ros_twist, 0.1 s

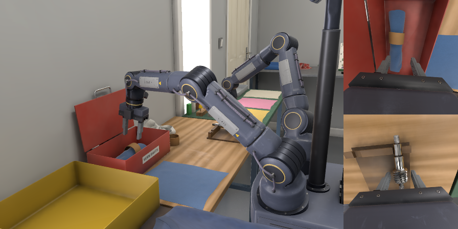R 404 -382 34, 0 0 -100, 2 -100 0, 56. L 652 120 131, 16 0 -99, -99 0 -16, 56. Camera -61 1112 560, 45 -85 -28, -89 -46 -4

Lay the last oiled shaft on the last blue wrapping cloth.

right_twist: {linear: {x: 0.000, y: 0.000, z: 0.000}, angular: {x: 0.00, y: 0.00, z: 0.00}}
right_gripper: {position: 0.056}
left_twist: {linear: {x: -0.024, y: 0.008, z: 0.041}, angular: {x: 0.00, y: 0.04, z: 0.00}}
left_gripper: {position: 0.056}
